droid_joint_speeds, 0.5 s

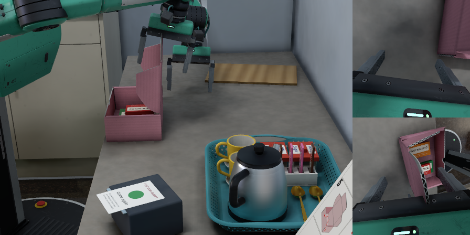R joints 110 11 -101 78 -60 98 -49, 574 -1 989, -22 -10 -97, -89 -39 24, 110. L joints 100 52 -106 109 103 -57 -15, 571 178 857, 10 -42 -90, -92 -38 7, 110. Torso joints 509. Base. Camera 1208 -1266 1460, -39 83 -41, 91 42 -3

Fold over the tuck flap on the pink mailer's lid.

[0.07, 0.07, 0.06, 0.10, -0.07, -0.09, 0.04, 0.00, 0.00, 0.00, 0.00, 0.00, 0.00, 0.00, 0.00, 0.00, -0.002, 0.000, 0.000, 0.000]
